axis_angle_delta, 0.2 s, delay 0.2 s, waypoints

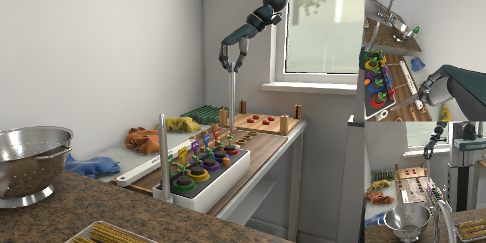R 310 -437 341, 1 -7 -100, 50 -87 6, 4, tips 16 38 125, 21 57 126, 5 56 125. Base. Camera 1188 -27 427, -79 -56 -26, -57 82 -4

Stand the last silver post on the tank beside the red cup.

position: 0.1 0.6 -1.1; rotation: -0.12 -0.86 -0.49 0.1; gripper: 0.0; thumb: 0.2 1.0 -0.3; index: -0.1 -0.8 -0.3; middle: 0.0 -0.3 -0.1
base: -0.1 0.0 0.0
